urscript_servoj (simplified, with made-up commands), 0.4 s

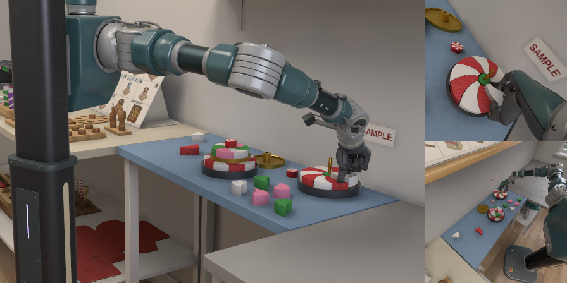R joints 96 105 -118 85 118 -35 -40, 371 -592 838, 1 5 -100, 100 5 2, 15, tips 17 26 106, 18 67 108, 7 45 63, -11 43 56, -22 42 51. Torso joints 672. Base. Camera -1097 -1002 1307, 85 46 -24, 48 -87 3
servoj([1.6717, 1.8253, -2.0629, 1.4781, 2.0619, -0.6170, -0.6974])
rq_move(215)
set_thumb([0.017, 0.026, 0.106])
set_index([0.018, 0.067, 0.108])
set_middle([0.007, 0.045, 0.063])
set_ring([-0.011, 0.043, 0.056])
set_little([-0.022, 0.042, 0.051])
set_torso([0.672])
set_base([0.000, 0.000, 0.0000])

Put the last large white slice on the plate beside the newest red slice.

servoj([1.6723, 1.8252, -2.0633, 1.4771, 2.0631, -0.6180, -0.6997])
rq_move(196)
set_thumb([0.016, 0.020, 0.107])
set_index([0.017, 0.072, 0.108])
set_middle([0.007, 0.044, 0.063])
set_ring([-0.011, 0.043, 0.055])
set_little([-0.021, 0.041, 0.051])
set_base([0.000, 0.000, -0.0002])
